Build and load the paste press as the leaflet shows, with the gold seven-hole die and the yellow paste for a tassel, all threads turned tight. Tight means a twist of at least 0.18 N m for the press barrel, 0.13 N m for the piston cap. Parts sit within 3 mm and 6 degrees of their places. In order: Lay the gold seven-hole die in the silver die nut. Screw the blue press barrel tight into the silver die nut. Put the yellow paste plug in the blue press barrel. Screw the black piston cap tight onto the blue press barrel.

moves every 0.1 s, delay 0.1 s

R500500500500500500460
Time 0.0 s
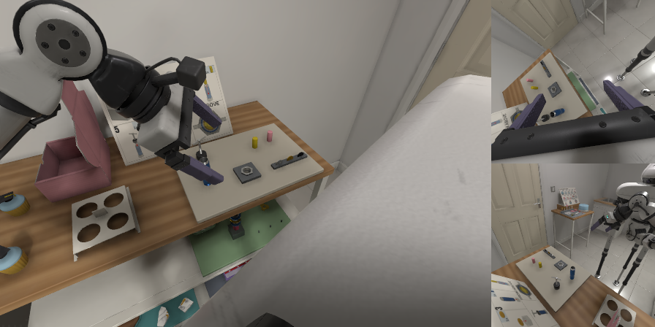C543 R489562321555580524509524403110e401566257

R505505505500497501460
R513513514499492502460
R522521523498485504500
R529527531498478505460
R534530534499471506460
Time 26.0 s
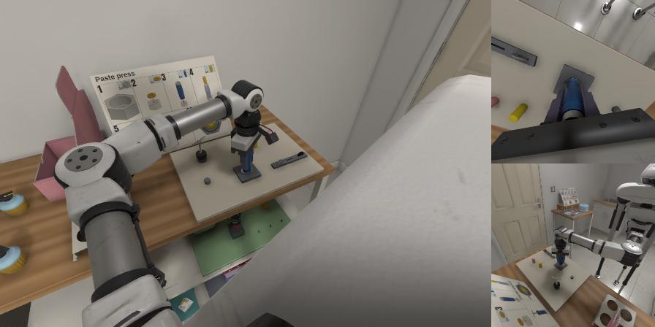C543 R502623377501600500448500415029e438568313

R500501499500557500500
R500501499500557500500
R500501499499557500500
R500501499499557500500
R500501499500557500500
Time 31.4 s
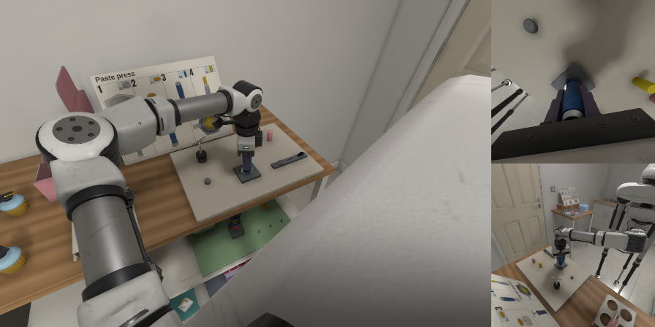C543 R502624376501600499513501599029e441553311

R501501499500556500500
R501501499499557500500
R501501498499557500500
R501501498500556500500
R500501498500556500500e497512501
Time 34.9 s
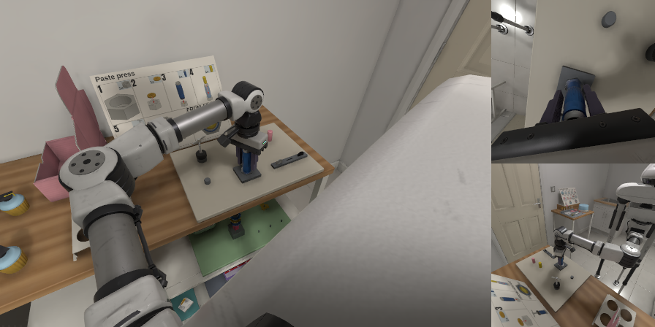C543 R502624376501600499412501547039e438571313

R500500500500445500500
R500500500500445500500
R500500500500446500500
R500500500500446499500
R500500500500446499500
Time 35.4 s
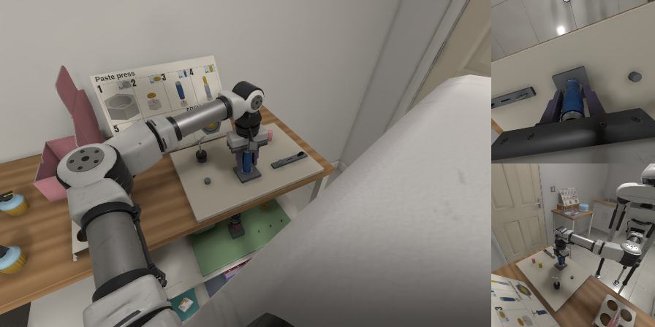C543 R502624376501600499412500453039e438569313

R500500500500446500500
R500500500499446500500
R500500500500445500500
R500500500500445500500
R500499500500446500500
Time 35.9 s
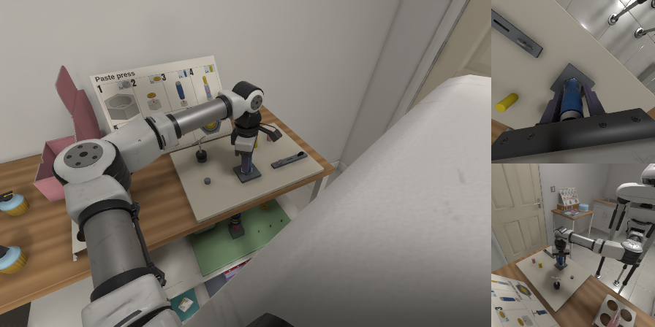C543 R502624376501600499490499400039e439567313

R500499500500446500500
R500500500500446500500
R500500500500449499500e499498499
R500500500500467499500
R499500500500487500500
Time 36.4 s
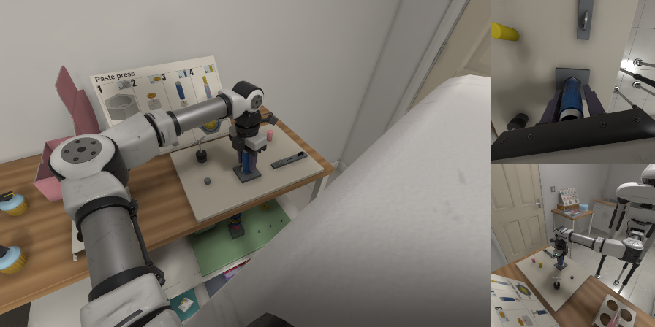C543 R502624376501600499574498433039e439564312

hold
R500500500
R500500500500501500461
hold
R500500500500501500500
R500500500500503500500
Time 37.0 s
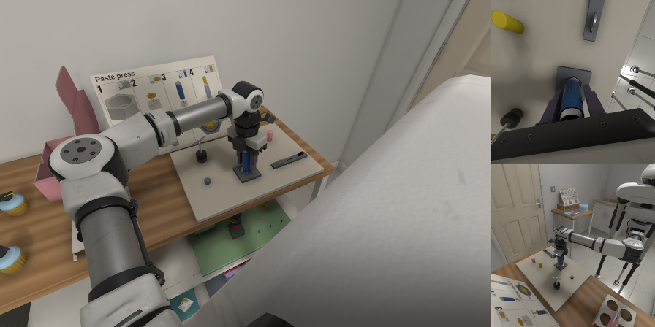C543 R502624376501600499577499436039e439564312

R500500500500508500500
R501500500500523500500
R501500500500539500500
R501501499500547500500
R501501499500547500500
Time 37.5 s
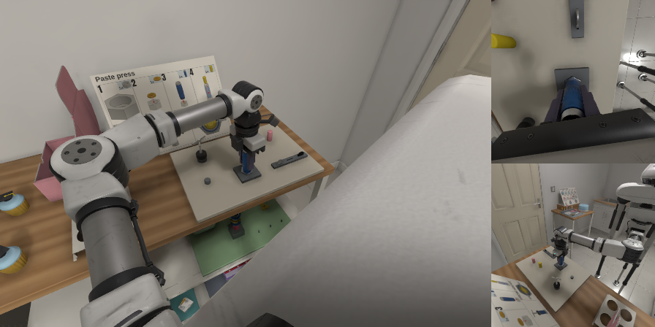C543 R502624376501600499553499415029e439565312

R501501499499544500500
R501501499499539499500
R501501498499531499500
R502501498499524500500
R502501498499521500500
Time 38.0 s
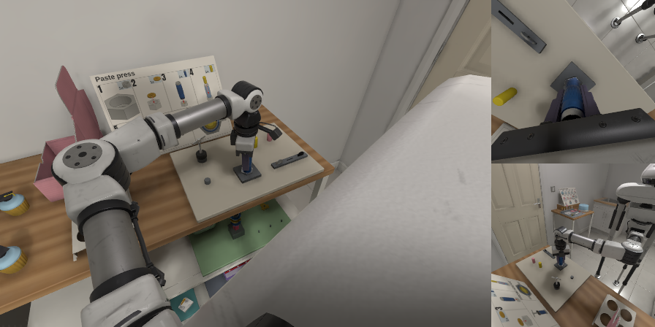C543 R502624377501600500484500401029e438567312

R502501498499521500500
R502501498499521499500
R502501498499521499500
R502501498499520499500
R502501498499520499500
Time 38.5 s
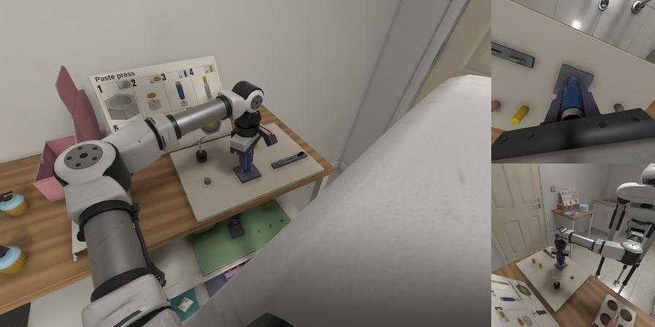C543 R502624377500600500449500414029e438567313

R502501498499521499500
R502501498499521499500
R501501497499521500500
R501501497499520500500
R501501497498520500500
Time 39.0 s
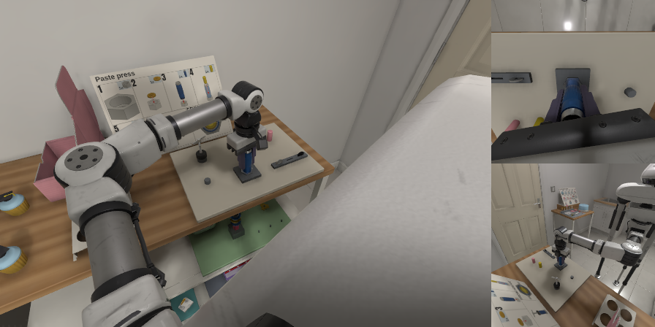C543 R502624377501600501421501438029e438568313

R501501497498521500500
R501501498499521500500
R500501499499520500500
R500501499499516500500
R500501499500511500500
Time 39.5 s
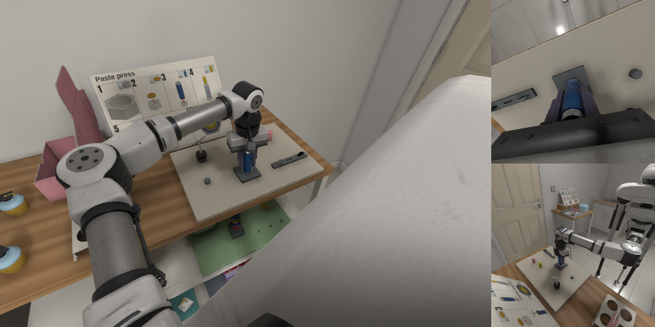C543 R502624376501600499405501469028e438569313

R500500500500497500500
hold
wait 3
R500500500500500500514
hold
hold
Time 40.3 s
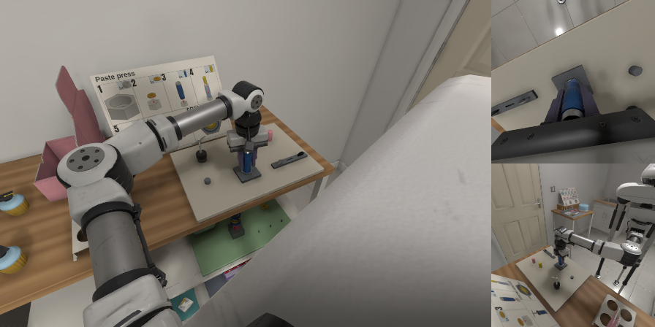C543 R502624376501600499404500471028e439569313

hold
hold
hold
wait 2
R500486500500497500500
R500471500500491500497
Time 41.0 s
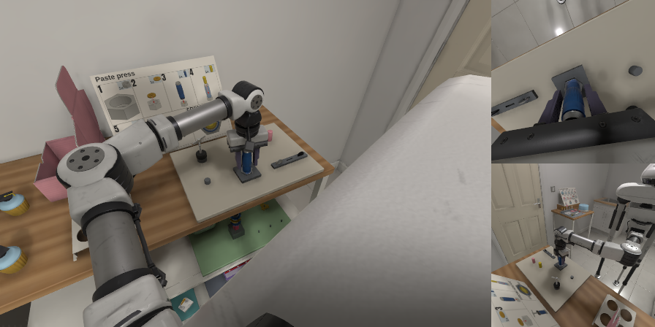C543 R502624376501600499404500471042e439569313

R501460500500478500500
R501459500500464500500
R502460501503455500500
R503464502505452501500
R508468505508450502500
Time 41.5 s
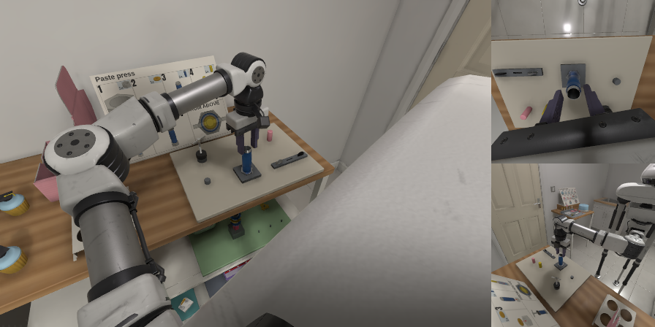C543 R502604377500600501434501425039e441555311

R513472508511448502500
R518479512513448501500
R520486515515449499500
R520495518516451498500e521497510
R518502520518451496500e520506513
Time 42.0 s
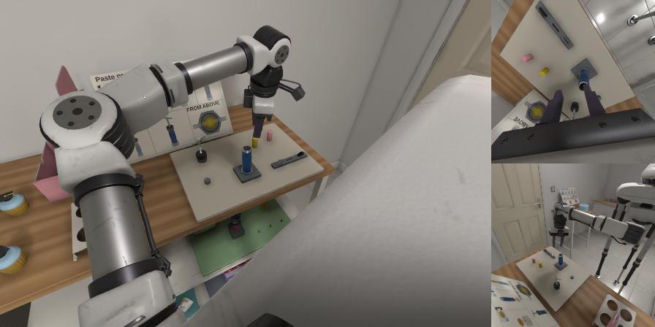C543 R509593381490598516511517402039e449545312

R514510522520452494500
R510514523521453492500
R506517523523454490500
R502520523524455489500
R498522523526457487500
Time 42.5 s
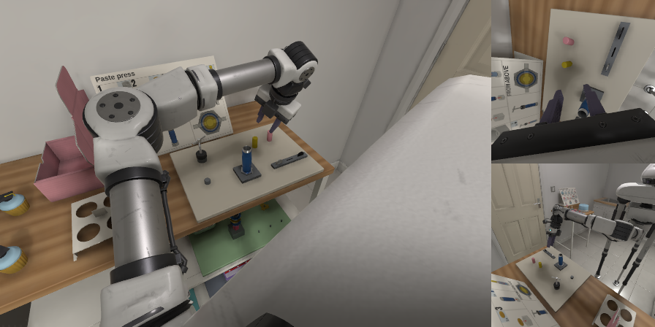C543 R516598393477591536581538455039e458547317

R496523523527459486500
R493525523527461484500
R492526523527465484500
R491524520522473486500
R491520516516481489500
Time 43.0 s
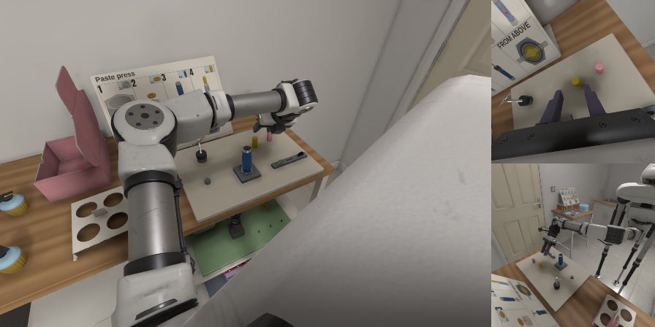C543 R513611405464576554591517537039e462555321

R493513510509489493500
R496508506504495497500
R498503503
hold
hold
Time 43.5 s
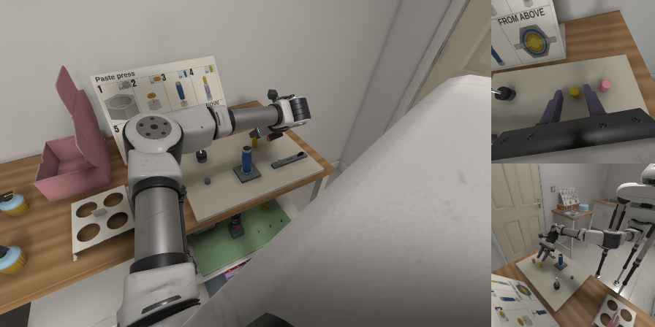C543 R510617410461571558583500555039e462561323

hold
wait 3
R498507503500500500490
R496514506
R495517507500501501500
R496514506
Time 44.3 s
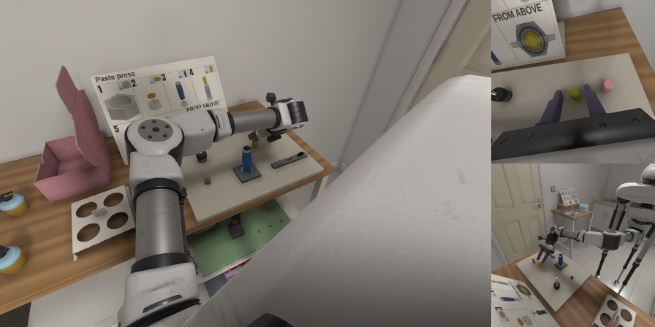C543 R509622412461571558584500555039e462563323

R497510504
R499506502
R500503501
R500501500
hold
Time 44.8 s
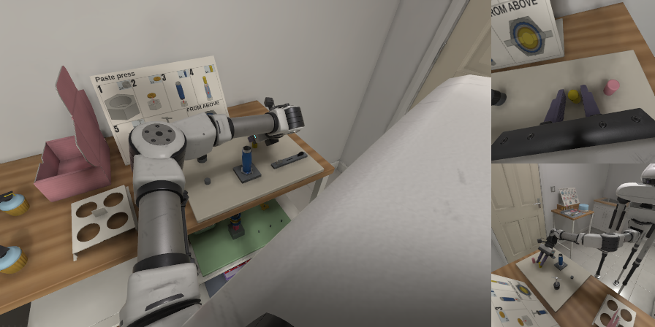C543 R508625413461571559584500555029e462565324

hold
R500500500500500500497
hold
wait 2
R500500500500500500497
hold
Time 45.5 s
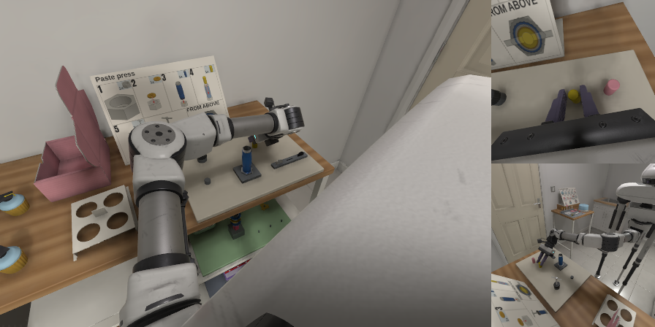C543 R508625413461571559584500555023e462565324

R500500500500500500497
hold
R500500500500500500497
hold
hold
R500500500500500500497
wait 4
R500487499500502499500
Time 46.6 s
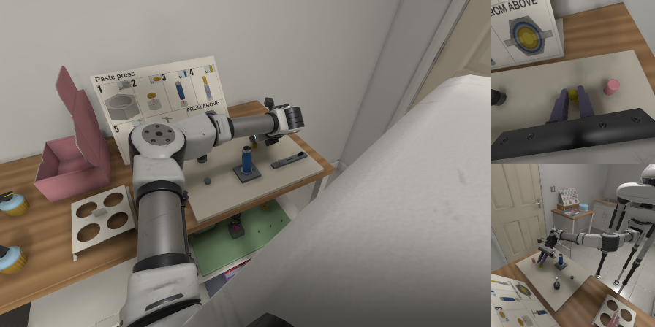C543 R508625413461571559584500555018e462565324

R500473496499506499500
R499461486498514499500
R498458476497521499500
R497459466497527499500
R496463459499529499500
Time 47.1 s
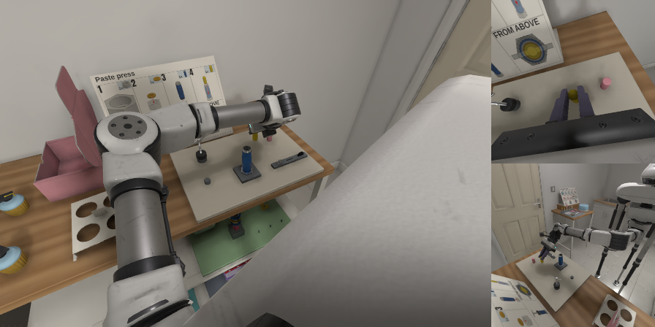C543 R508611408474573563592500538018e451556318

R494470456501528500500
R494478457502524500500
R495488464502517500500
R496495473501510500500
R497500484501505500500
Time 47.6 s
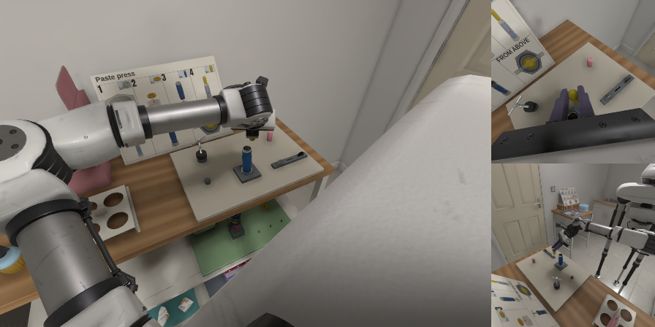C543 R505596387504571570600499495018e428549298

R498501491
hold
R500501499
hold
hold
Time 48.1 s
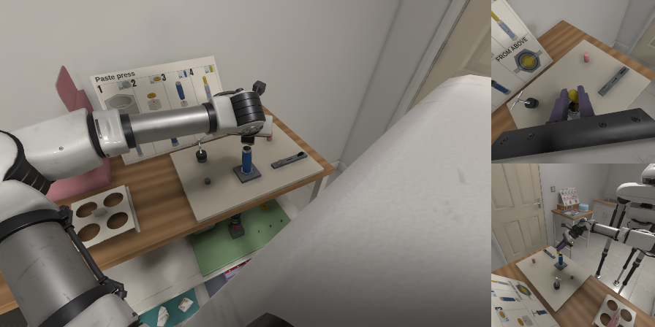C543 R505596382507571571600500491018e424549294

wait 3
R499499499
R498498498
R497497497500501499500
R497498496
R496500496
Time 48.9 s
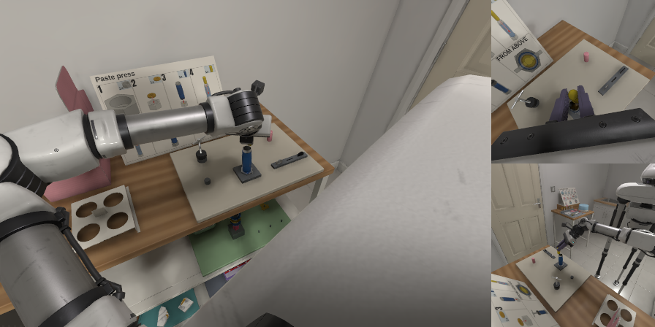C543 R504595381508571570600499490018e423549292

R496501496501500500500
R497501496
R497502496
R497503497
R498504499
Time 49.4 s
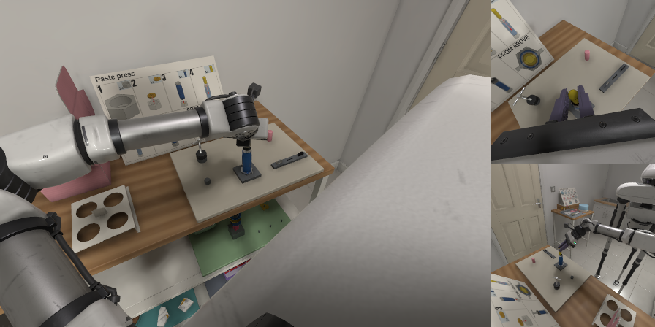C543 R502596379508570571599499490018e421550291

R500504499
R500505500
R500506500
R500506500
R500506500
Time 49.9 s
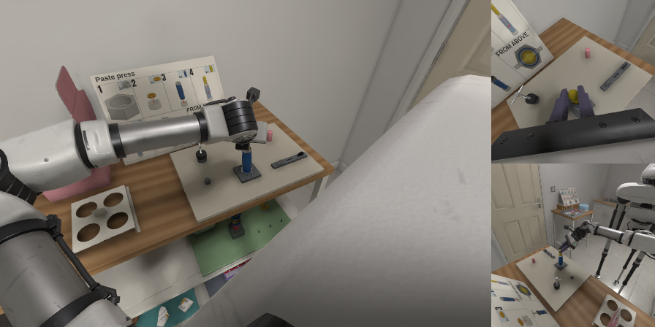C543 R502599379508570571600499490018e420551291

R500505500
R500505500
R500506500
R500506500
R500506499
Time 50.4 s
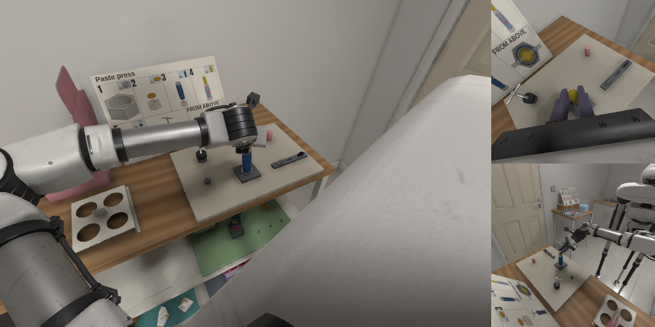C543 R502602379508570571600499490018e420552291

R500506499
hold
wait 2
R500500500500500500516
hold
hold
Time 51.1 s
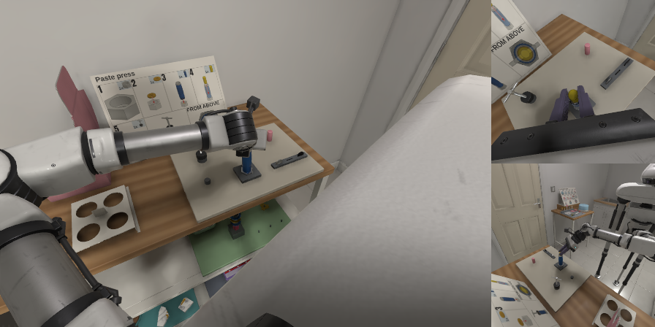C543 R502603379508570571600499490018e420554292

hold
hold
hold
hold
hold
R497488501498500500530
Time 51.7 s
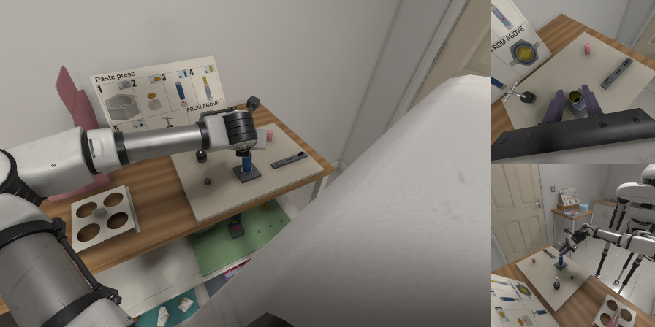C543 R502603379508570571600499490034e420554292

R491478504495500500500
R476480510487499501500
R460490517478498501500
R451501520471497501500e509501512
R449509519468498502500
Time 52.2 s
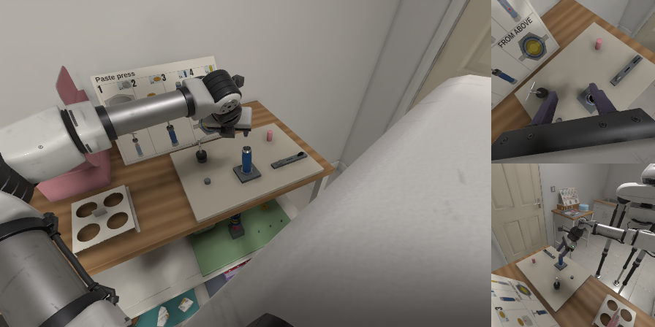C543 R489597384506585553600498492064e421549290

R450516518467498503500
R452518517469498503500
R460517514477498502500
R469514510485499502500
R480509507493499502500
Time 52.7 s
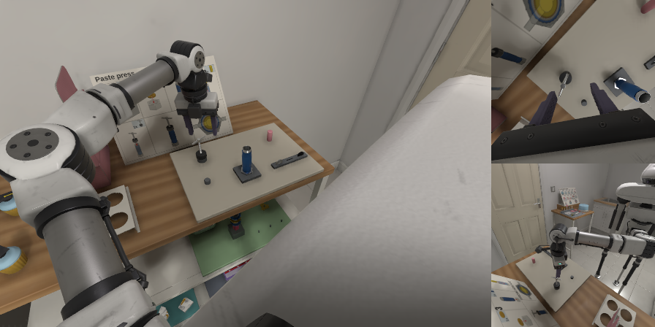C543 R465606392503600502600497496064e434555306

R489505505497499501500
hold
hold
hold
hold
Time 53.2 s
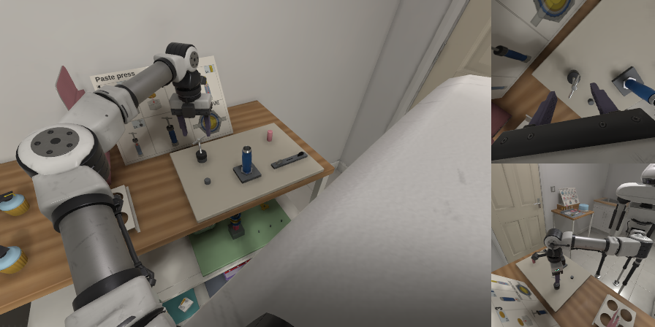C543 R462607394502600499600498497064e436556308

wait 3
R500513500500500501492
R501527499
R501537499
R500538500
R500534500
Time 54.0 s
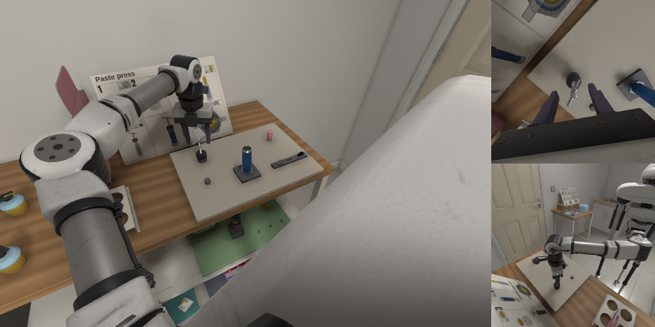C543 R463618393501600499600499497056e434562308

R500528500
R500520500
R499512500
R500505500
hold
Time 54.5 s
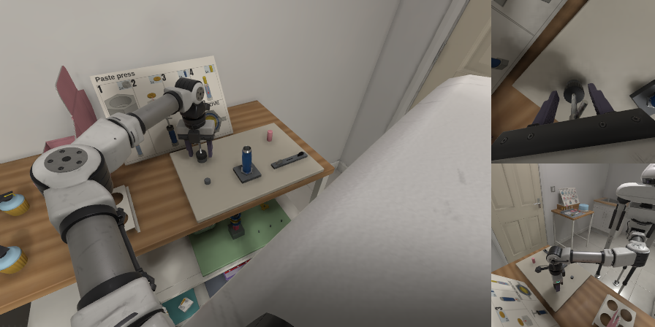C543 R463629393501600499600499497056e433566308

hold
R500500500499500500460
R500500500499500500460
R500500500500500500460
R500500500500500500460
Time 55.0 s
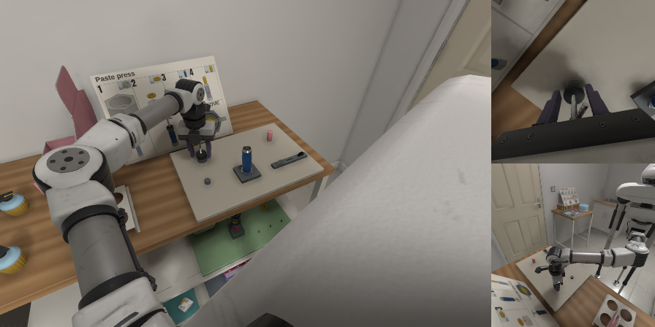C543 R463630393501600498600499497039e433566309

R499499500500500500465
hold
hold
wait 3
R501488500500494501500
R503476499500485501500
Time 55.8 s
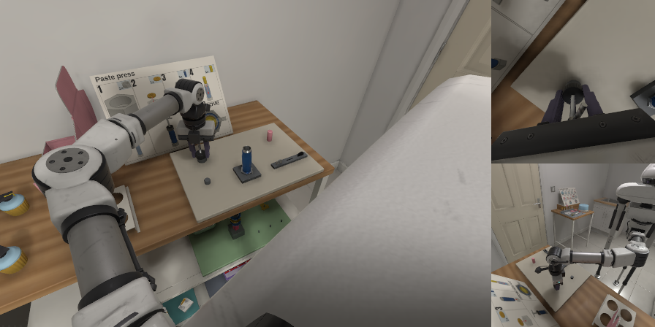C543 R463629393501600499600499498035e433566309

R512467495500472500500
R522466491500461499500
R528469489500453500500
R530474488500449500500
R531477487500448499500
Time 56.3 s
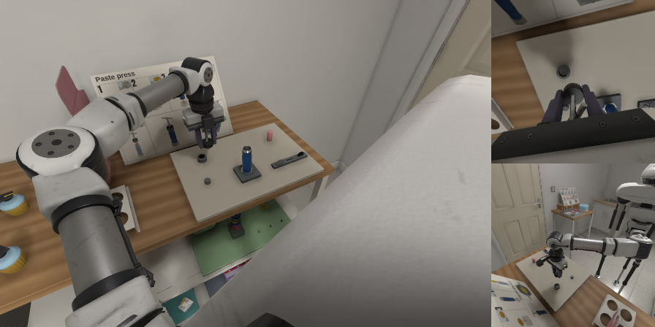C543 R473612389501600499576500565035e436554308

R531479487500448499500
R532481487500447500500e509482499
R534483486500448500500e508491502
R537485485500450499500e509491502
R537488485499455499500
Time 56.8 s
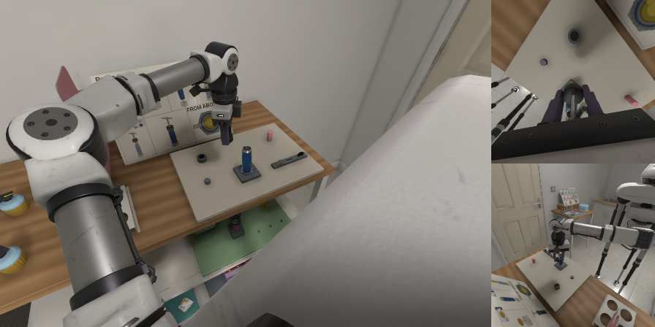C543 R491602382501600499494501600035e440546307

R532493487499465499500
R524499490500477500500
R515502493500488500500
R509502496500495500500
hold
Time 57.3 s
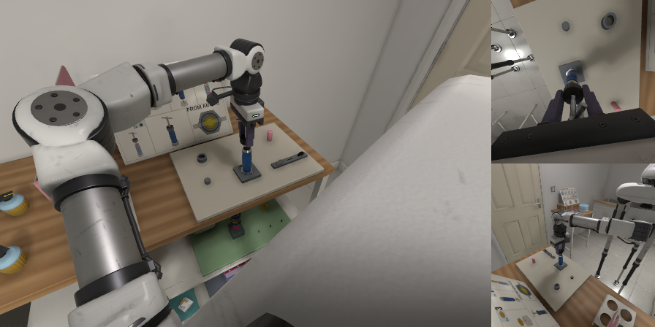C543 R502601377501600499458501591035e444542308

hold
R500500500500500499500
hold
hold
hold
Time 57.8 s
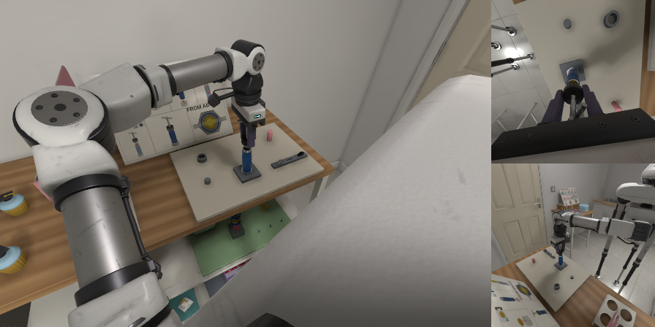C543 R502601377501600499457502590035e444542308

hold
R499500500
R498502500
R498503499
R499504499
R499505500
R499505500
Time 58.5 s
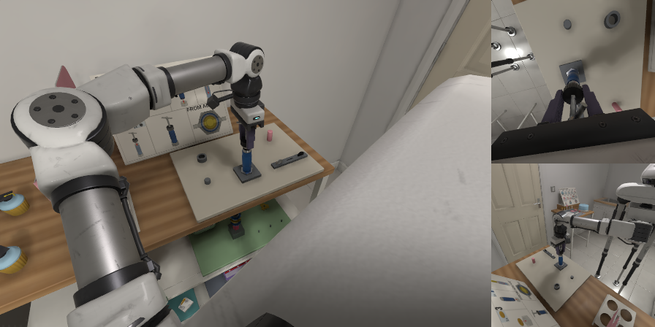C543 R502603377501600499457501590035e443543308

R500505500
R500505500
R500505500
R500504500
hold
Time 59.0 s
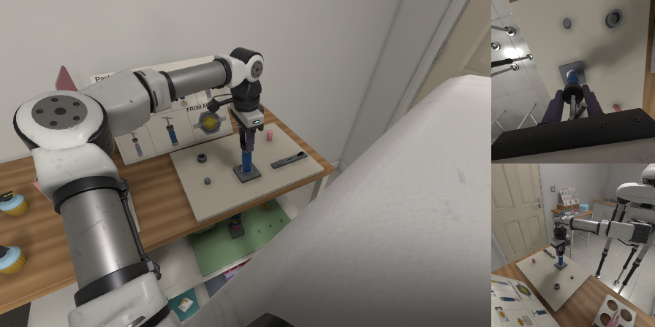C543 R502605377501600499457502590035e443544308

R500501500
hold
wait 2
R500501500500504500500
R500502500500509500500
R500503500500517500500
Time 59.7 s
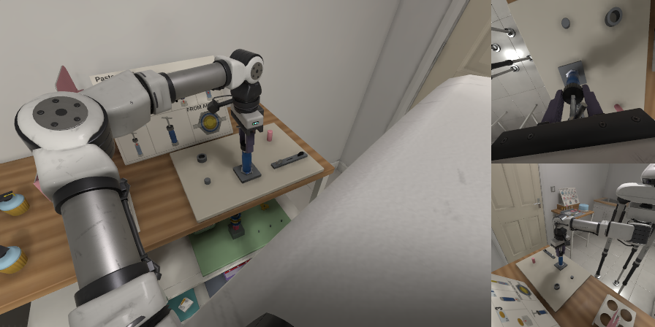C543 R502606377502600499463502593035e443545308

R500503500501526500500
R500504499501538500500
R500505499500549501500
R500503500500554501500
R500503500500554500500
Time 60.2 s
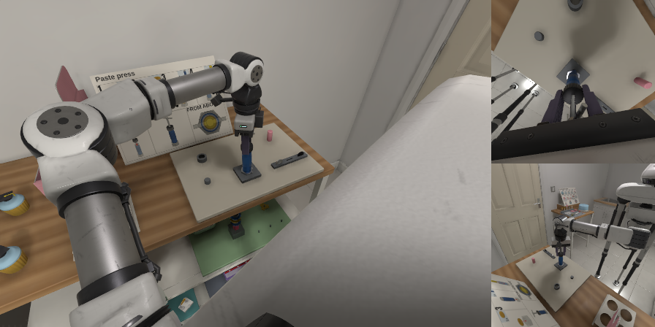C543 R502607377501600499523500597035e441548309

R500503500500554500500
R500503500501555500500
R500503500501555500500
R500503500500555500500
R500503501500555500500
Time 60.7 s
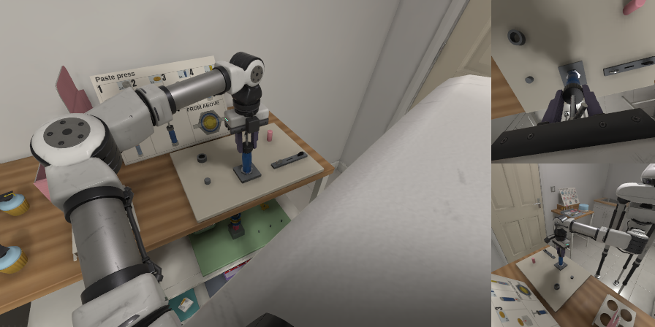C543 R502607377501600500594499534035e440553311

R500503500500555500500
R500503500501555500500
R501503500501555500500e499512503
R501503500500555500500
R501503500500555500500
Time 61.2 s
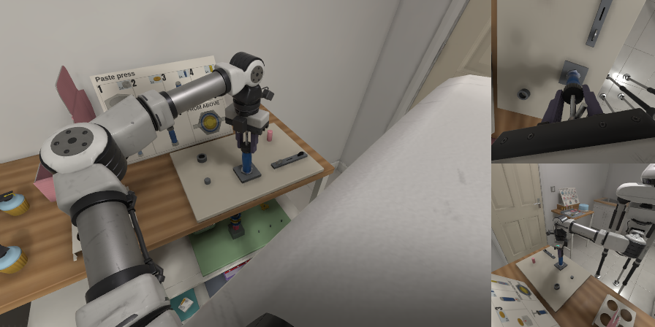C543 R502607377501600500580499440035e440558312

R500503499500555500500
R500503499500555500500
R500503500500555500500
R500503500500555500500
R500503500500555500500
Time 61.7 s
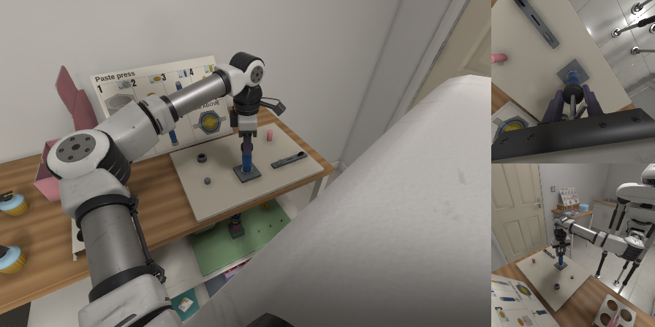C543 R502607377501600500494500400035e440562313

R500503500500554500500
R501503500500554500500
R501503499500555500500
R500503499500555500500
R500503500500555500500
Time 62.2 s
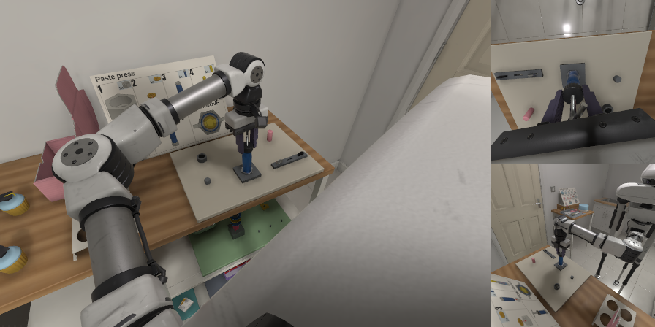C543 R502607377501600500414501450035e440564313

R500503500500555500500e500511502
R500503500500555500500
R500503500500555500500
R501503500500551500500
R501503500500533500500
